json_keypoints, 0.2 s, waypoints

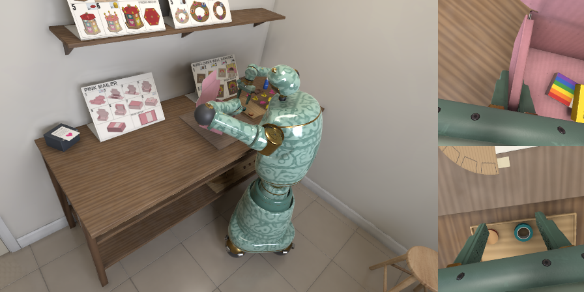R 403 -370 906, 6 17 -98, 94 -34 0, 72. L 448 76 934, 55 0 -84, 0 -100 1, 9. Base. Camera 34 1234 1819, 22 -74 -64, -91 -39 13
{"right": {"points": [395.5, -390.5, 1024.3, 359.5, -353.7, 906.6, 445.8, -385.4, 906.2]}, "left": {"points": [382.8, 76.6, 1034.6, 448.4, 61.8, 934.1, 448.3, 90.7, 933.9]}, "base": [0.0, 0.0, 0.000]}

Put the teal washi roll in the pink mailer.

{"right": {"points": [385.1, -450.1, 996.1, 353.5, -408.8, 878.8, 436.6, -445.8, 878.7]}, "left": {"points": [383.3, 77.1, 1034.9, 448.3, 66.6, 934.1, 448.2, 86.6, 934.0]}, "base": [0.0, -0.5, 0.000]}
